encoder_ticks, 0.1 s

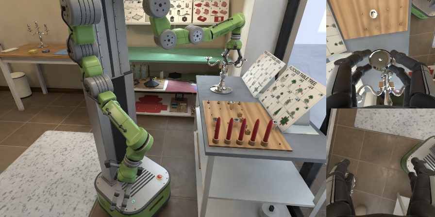R joints 8 -24 46 53 127 102 6, 341 -329 712, -20 -34 -92, -75 66 -8, 126, tips 18 -74 147, 18 74 147, -18 74 147, -18 -74 147. L joints 63 16 64 27 52 -137 14, 321 662 1003, 0 0 -100, -91 -42 0, 39, tips 19 28 146, 18 -27 146, -18 -28 146, -18 27 146. Torso joints 765. Base. Camera 810 -601 1379, -57 66 -49, 76 65 -1
2143,1775,2574,2651,3487,3212,2112,126,18,-74,147,18,74,147,-18,74,147,-18,-74,147,2762,2235,2781,2350,2635,495,2205,39,19,28,146,18,-27,146,-18,-28,146,-18,27,146,765,0,0,2048

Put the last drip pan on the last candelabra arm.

2143,1775,2574,2651,3487,3212,2112,126,18,-74,147,18,74,147,-18,74,147,-18,-74,147,2818,2323,2735,2312,2644,480,2157,24,19,22,145,18,-20,145,-18,-20,145,-18,20,145,765,0,0,2048
